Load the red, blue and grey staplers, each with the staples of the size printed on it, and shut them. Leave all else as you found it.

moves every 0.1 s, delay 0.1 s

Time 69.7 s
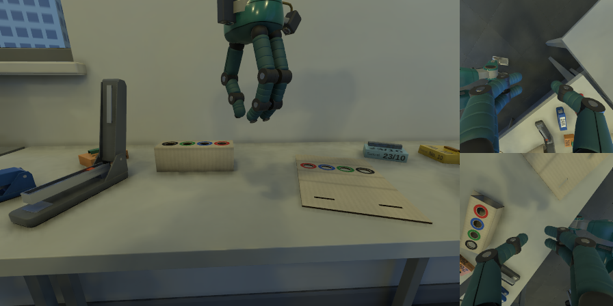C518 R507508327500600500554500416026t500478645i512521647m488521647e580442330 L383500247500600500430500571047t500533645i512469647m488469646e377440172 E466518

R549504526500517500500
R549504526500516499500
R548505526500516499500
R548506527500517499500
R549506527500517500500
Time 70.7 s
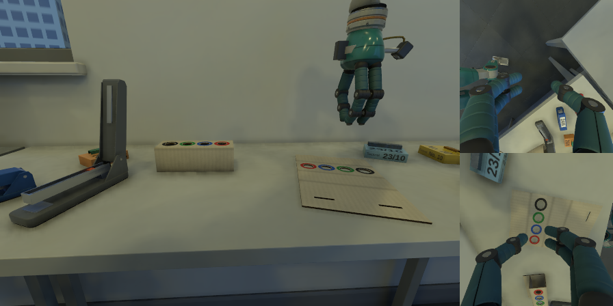C518 R561514356500600499494499400027t500478645i512521647m488521647e613447303 L383500247500600500430500571047t500533645i512469647m488469646e378440172 E466518

R549512526500516499500
R548512526500517499500
R547514526501517499500
R545515525501516499500
R538512521501513500500
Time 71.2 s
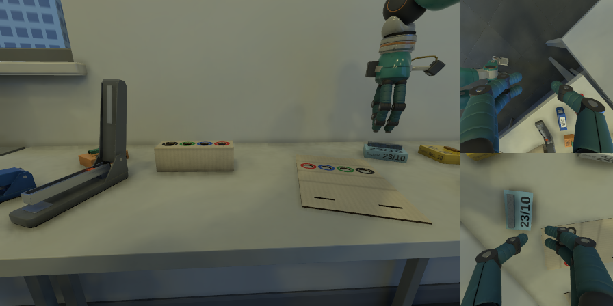C518 R587521371500600500463500407027t500478645i512521647m488521647e614447302 L383500247500600500430500571047t500533645i512469647m488469646e378440172 E466518

R528510516501510500500
R515506508
R504501502500502499500
R500500500
hold
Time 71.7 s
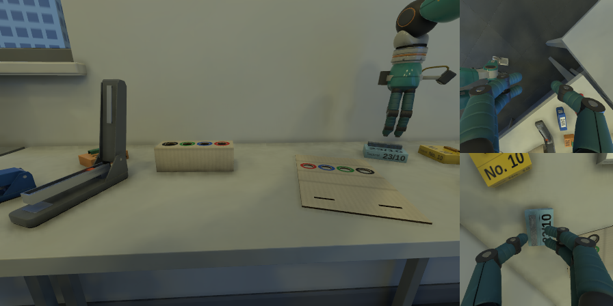C518 R597525376500600500452500412027t500478645i512521647m488521647e612447305 L383500247500600500430500571047t500533645i512469647m488469646e378440172 E466518

hold
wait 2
R500504502500499500500t500501500i500499500m500498500
R499508504t500506499i500496499m500495499
R499511504500499500500t500501500i500499500m500498500
R500511504501499500500t500506499i500495499m500495499
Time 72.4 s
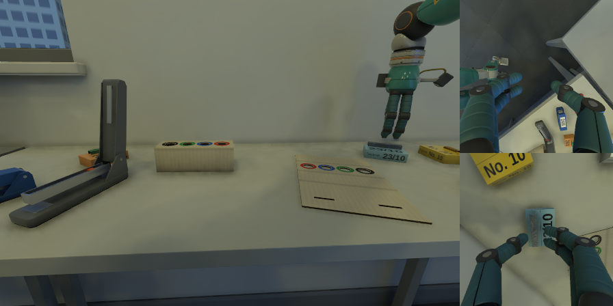C518 R597526377500600500453500412023t500479645i512520646m488519647e611447306 L383500247500600500430500571047t500533645i512469647m488469646e377440172 E466518

R500510502t500501500i500498500m500499500
R500509501t500503499i500498499m500497499
R500506500t500499500i500501500m500501500
R500504500t500499501i500500501
Rm500501501
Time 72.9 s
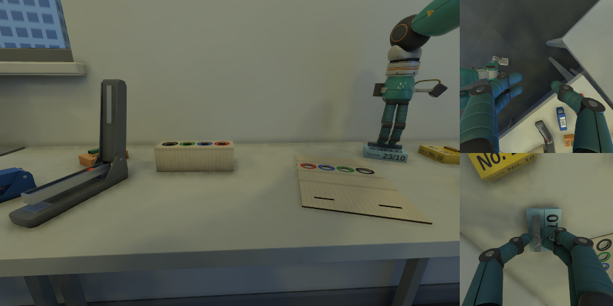C518 R597532378500600500454501411017t500483645i512517646m488516646e610448308 L383500247500600500430500571047t500533645i512469647m488469646e378440172 E466518

hold
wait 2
Rt500505500i500495500m500495500
Rm500494500
Rt500506500i500494500m500494500
Rt500506500i500494500m500494500
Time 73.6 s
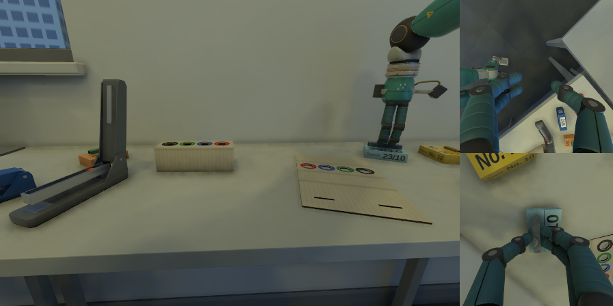C518 R597532378500600501454501411010t500486646i512513647m488513647e610448308 L383500247500600500430500571047t500533645i512469647m488469646e378440172 E466518

Rt500501500i500494500m500494500
Rt500504498i500496498m500496498
Rt500506497i500496497m500496497
Rt500509497i500495498m500495498
Rt500507498
Ri500496499m500496499
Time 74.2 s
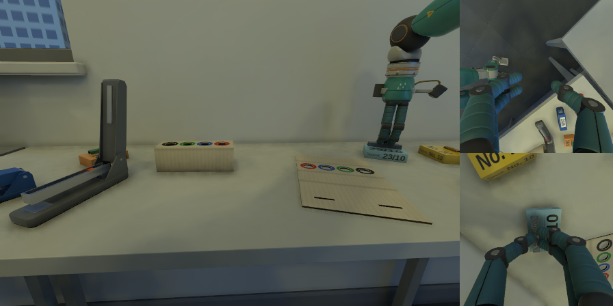C518 R597532378500600501454501411000t500492644i512508646m488508646e610448308 L383500247500600500430500571047t500533645i512469647m488469646e378440172 E466518

Rt500504499m500496499
Rt500505498i500496499
Ri500496498m500495498
R500501500t500506497i500495498
R500499500
R500494500t500508496i500494497m500493497
R500488500
R500483500t500509496i500493497m500492497e504501495
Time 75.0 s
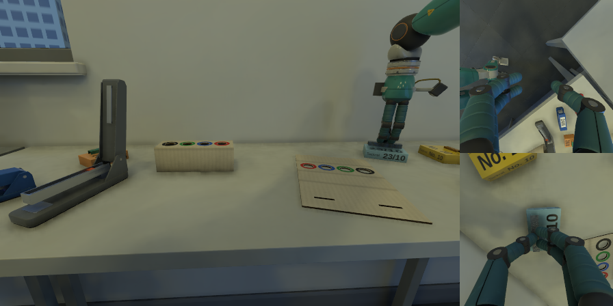C518 R597530378500600501454501411000t500493644i512507646m488507646e610447308 L383500247500600500430500571047t500533645i512469647m488469646e377440172 E466518

R500480500e504501495
R500481500e503501496
R500484500499500500500
R500490500
hold
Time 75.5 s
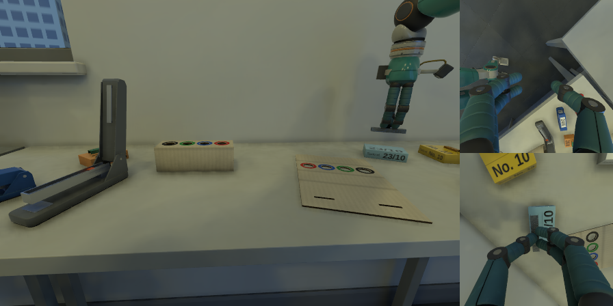C518 R597520378500600500454500411000t500493645i512506646m488506646e612447305 L383500247500600500430500571047t500533645i512469647m488469646e377440172 E466518

hold
hold
R494492493500496500500
R486483485500492501500
R474477477500489501500
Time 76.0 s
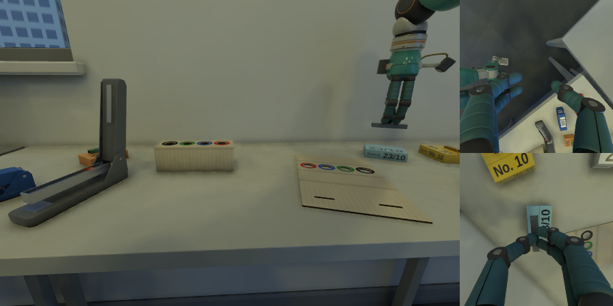C518 R594516375500600500459500409000t500493645i512506646m488506646e613447303 L383500247500600500430500571047t500533645i512469647m488469646e377440172 E466518

R465476473500486500500e509501486
R459479472500485500500e507503490
R456483473500485501500
R453487474499485501500
R452489476499485501500
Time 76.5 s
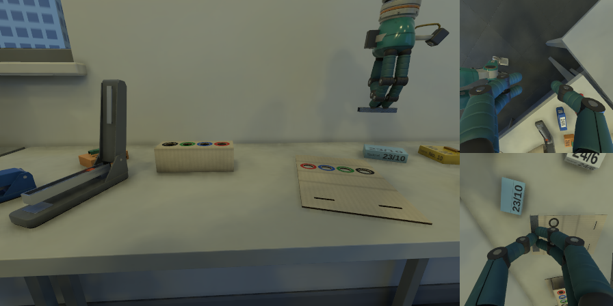C518 R575506362499600501482501402000t500493645i512506646m488506646e616448298 L383501247500600500430500571047t500533645i512469647m488469646e377440172 E466518

R451492477499485501500
R450493477500485501500
R450495478500485501500
R450496479499485501500
R450498480499485501500
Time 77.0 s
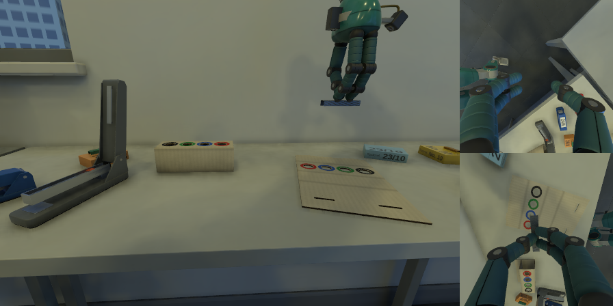C518 R545502348498600500513500401000t500493645i512506646m488506646e610445307 L383501247500600500430500571047t500533645i512469647m488469646e377440172 E466518

R449499480500485501500
R449499481500485501500
R449500481499485501500
R449502482499485501500e461494529
R448503483500485501500e457492527
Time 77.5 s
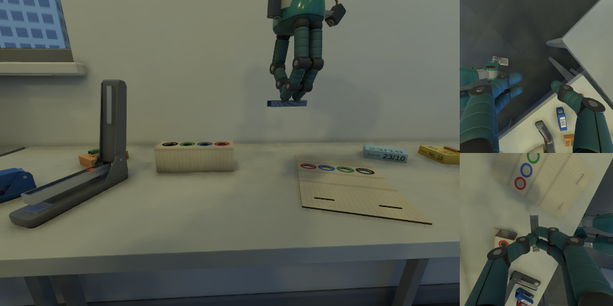C518 R519502338497600499538500408000t500493645i512506646m488506646e597444320 L383501247500600500430500571047t500533645i512469647m488469646e377440172 E466518

R448503484500485501500e454493525
R448505483499485500500
R448506484500485501500
R448508485500485501500
R448509486500485501500e447501512
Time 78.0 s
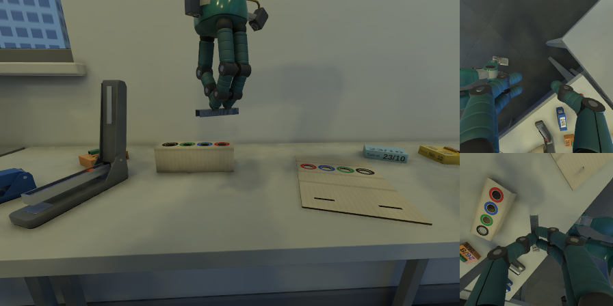C518 R488505327498600498565500424000t500493645i512506646m488506646e564442336 L383501247500600500430500571047t500533645i512469647m488469646e378440172 E466518

R448510487500486501500e446502508
R448511488500485501500e446506505
R448513489499485501500e446507501
R448516490499485501500e447511498
R448518492500485501500e449514495
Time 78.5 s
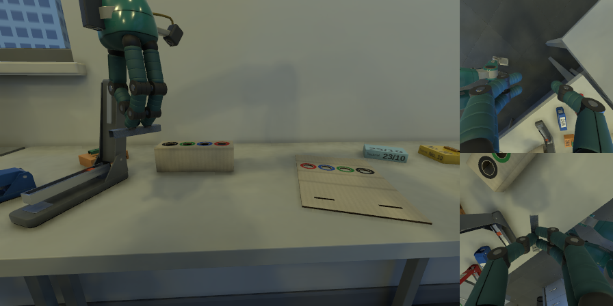C518 R462511321498600496582499443000t500493645i512506646m488506646e540444338 L383500247500600500430500571047t500533645i512469647m488469646e377440172 E466518

R450522495500485501500
R454525498500486501500
R464525501500488501500
R475520503500491501500
R487511503500495501500
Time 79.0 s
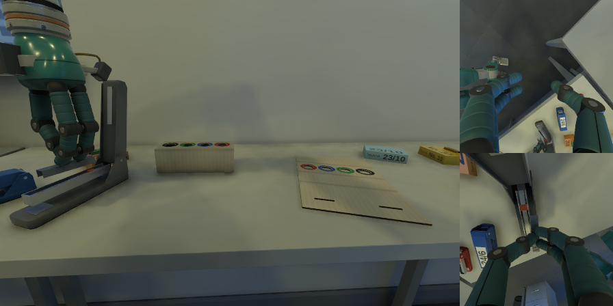C518 R439524319499600495594499466000t500493645i512506646m488506646e515454333 L383501246500600500430500571047t500533645i512469647m488469646e378440172 E466518

R496504501
hold
hold
hold
hold
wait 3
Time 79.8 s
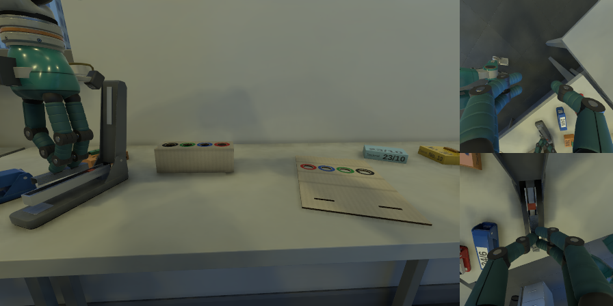C518 R436526319498600495595500468000t500493645i512506646m488506646e512456332 L383501246500600500430500571047t500533645i512469647m488469646e378440172 E466518

R499501500
R498502499500498500500
R498503499
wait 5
R500501500
R500502500
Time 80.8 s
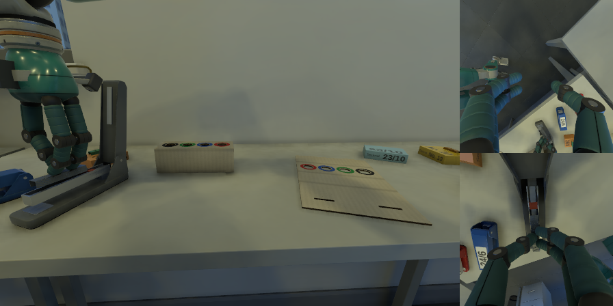C518 R436527319498600495595500470000t500493645i512506646m488506646e511457332 L383501246500600500430500571047t500533645i512469647m488469646e378440172 E466518

R500503500
R500502500
R500502500
R500503500
R500503500
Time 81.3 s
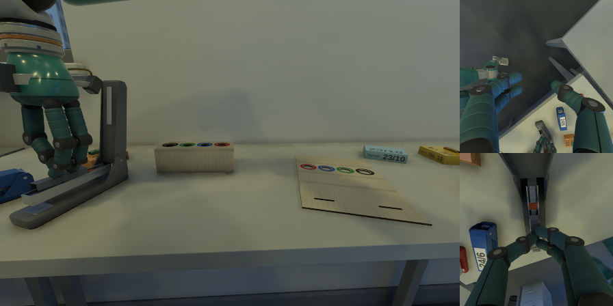C518 R436528319498600495595500470000t500493645i512506646m488506646e511458332 L383501246500600500430500571047t500533645i512469647m488469646e378440172 E466518

R500503500
R500503500
R500503500
R500503500
hold
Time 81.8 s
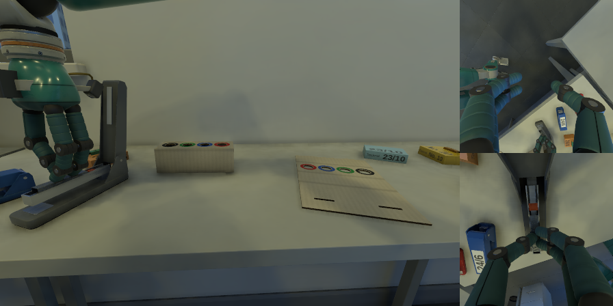C518 R436529319498600495595500470000t500493645i512506646m488506646e511458332 L383501246500600500430500571047t500533645i512469647m488469646e378440172 E466518

hold
R500500500t500510495i500493497
R500499500t500505497i500497498m500497498
Rt500495499i500506500m500506499
R500499500t500488501i500512501m500512501
R500499500t500487501i500512501m500513501
R500498500t500491501i500508501m500508501
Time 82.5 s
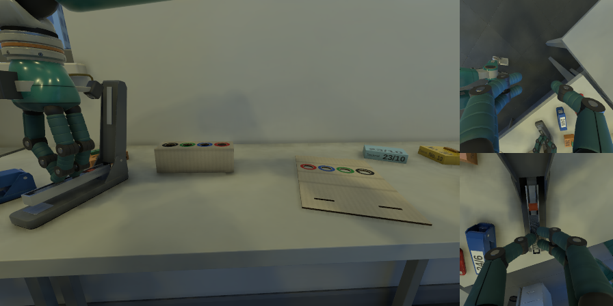C518 R436529319498600495595500470011t500486645i512514646m488513646e511458332 L383501246500600500430500571047t500533645i512469647m488469646e378440172 E466518

R500496500
R500494500
hold
hold
hold
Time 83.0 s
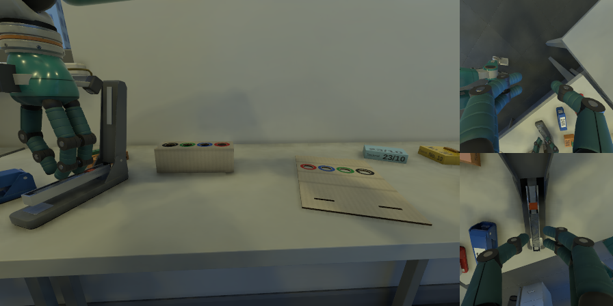C518 R436528319498600495595500470022t500479645i512519646m488519647e511458332 L383501246500600500430500571047t500533645i512469647m488469646e378440172 E466518

R501488505501500500500t500504500i500495500m500495500
R502475510
R502462514501500499500t500504500i500495500m500495500
R504455517502500499500t500504500i500495500m500495500
R504450519502499499500t500504500i500495500m500495500
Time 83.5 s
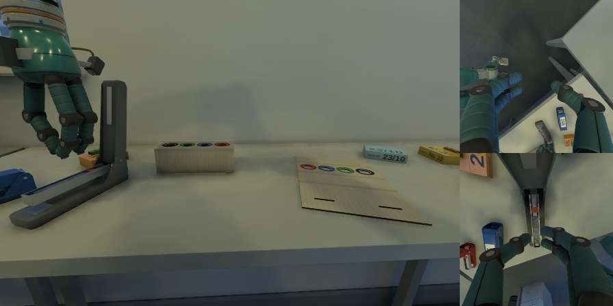C518 R437518323499600496595500470014t500483645i512514647m488514647e512453332 L383501246500600500430500571047t500533645i512469647m488469646e378440172 E466518

R504450519502499499500t500504500i500495500m500495500
R504453522502500499500t500504500i500495500m500495500
R506457527t500504500i500495500m500495500
R510470536501500500500t500504500i500495500m500495500
R514484545t500504501
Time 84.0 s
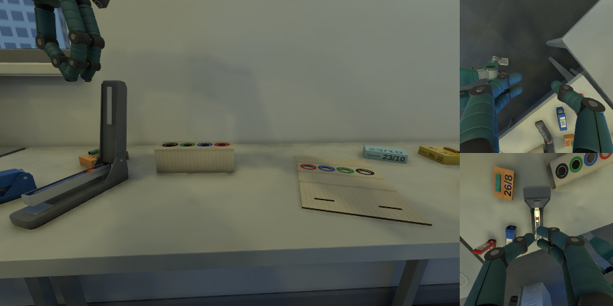C518 R439492335500600499595500470001t500489645i512507647m488507647e514442330 L383501246500600500430500571047t500533645i512469647m488469646e378440172 E466518

R516494550t500504501
R516503548t500502499i500497499m500497499
R511519536t500505497i500496498m500496498
R506533521t500507496i500494497m500494497
R502531507t500510496i500493497m500493497e503511505
